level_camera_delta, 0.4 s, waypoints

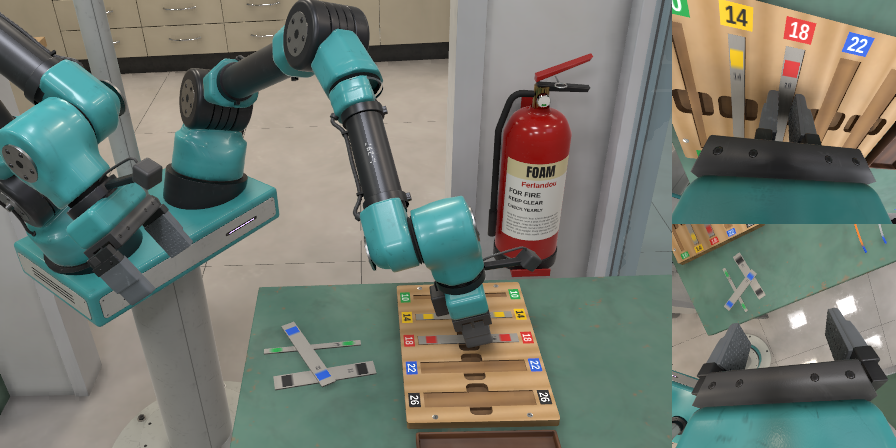R -245 502 692, 57 80 -20, -24 -7 -97, 94. L 167 726 797, 26 97 0, -2 0 -100, 17. Camera 752, -3 55 84, 100 6 0

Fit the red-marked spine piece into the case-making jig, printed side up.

R500500500 L500501500500500500515
